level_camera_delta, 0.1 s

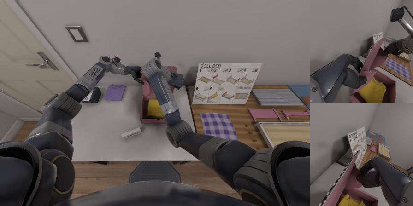R 121 479 455, 10 95 29, 99 -11 3, 0, tips 19 42 124, 21 55 125, 6 52 122, -10 43 56, -22 42 51. L -66 485 491, 62 64 -46, -62 4 -78, 19, tips 15 -30 124, 24 -67 125, 6 -62 124, -10 -43 57, -22 -42 52. Base. Head 0 56. Camera 1487, 0 83 56, 100 0 0

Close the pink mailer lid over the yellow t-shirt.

R500503494508500500500t495526487i499484493m499491495r500500500l501499501 L502501493509501500485t499493498i499504499m500500500r500500499l500500500 B500500500
